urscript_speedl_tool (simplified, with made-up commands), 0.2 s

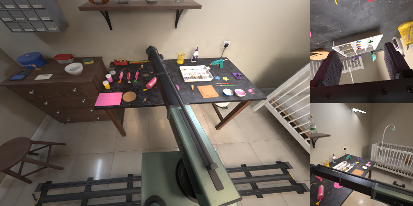R 77 544 911, 61 76 22, -17 -14 98, 74. Base. Camera 689, 0 78 62, 100 0 0

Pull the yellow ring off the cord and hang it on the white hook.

speedl(in_tool([0.064, -0.014, 0.075, 0.00, 0.00, 0.00]), a=5)
rq_move(54)
set_base([0.000, 0.000, 0.00])
